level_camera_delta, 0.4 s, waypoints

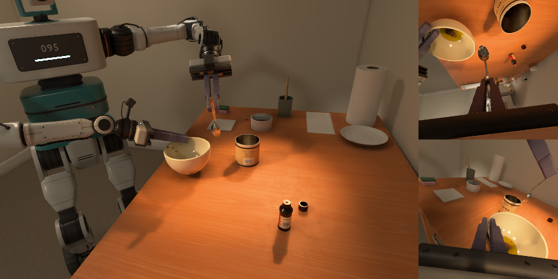R -109 426 807, 88 38 28, 35 -12 -93, 9. L -4 285 733, 1 60 -80, 100 -8 -5, 9. Camera 508, -2 47 88, 100 5 0

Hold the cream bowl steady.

R500500500500500500498 L586505511506503498491
